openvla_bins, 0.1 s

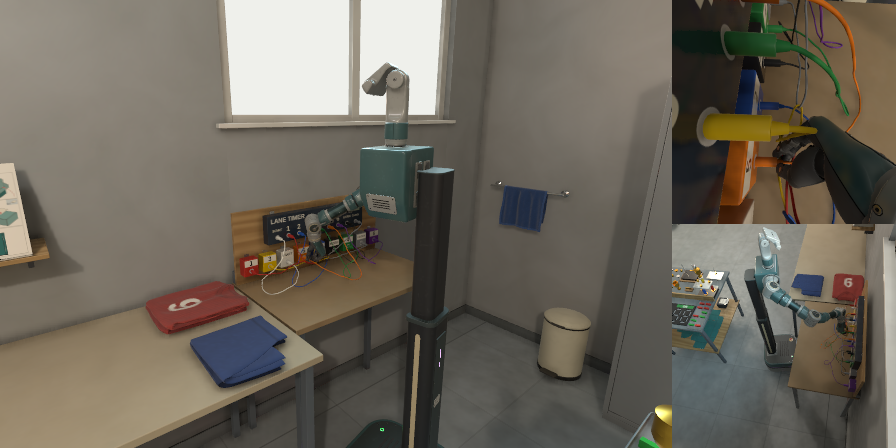R -128 170 1952, -56 71 43, 82 40 40, 0, tips 10 37 124, 25 54 127, 6 51 127, -10 40 63, -21 40 57. Base. Camera 1556, 0 -96 -26

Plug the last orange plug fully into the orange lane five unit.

128 128 128 128 128 128 0 128 128 128 128 128 128 128 128 128 128 128 128 128 128 128 128 128 128
